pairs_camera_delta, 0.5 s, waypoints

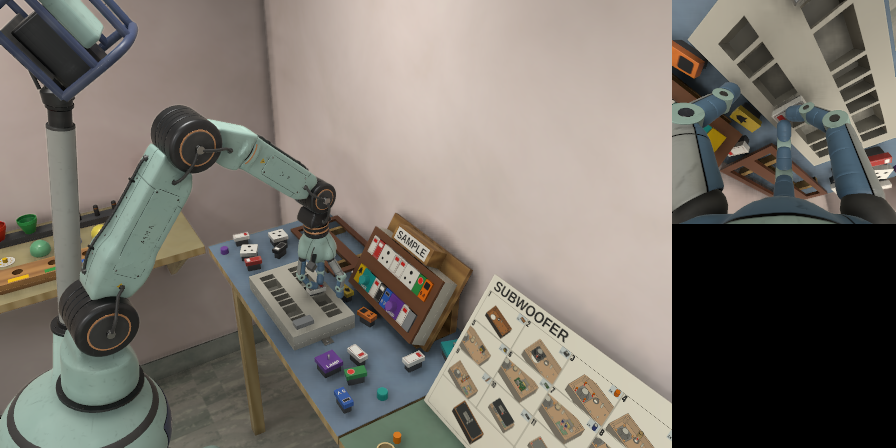R -41 147 1455, 3 86 52, -80 -29 52, 41, tips 0 -62 146, 9 6 143, -12 7 144. Base. Camera 1735, -2 -86 -51

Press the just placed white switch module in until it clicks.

position x=-2 y=-6 z=-6 rotation rx=-0.9 ry=-0.5 rz=+0.1 grip=+5 thumb thumb_x=+0 thumb_y=+0 thumb_z=+0 index index_x=+5 index_y=+2 index_z=+4 middle middle_x=-3 middle_y=+1 middle_z=+3 | base forward=+0 left=+0 turn_left=+0.0
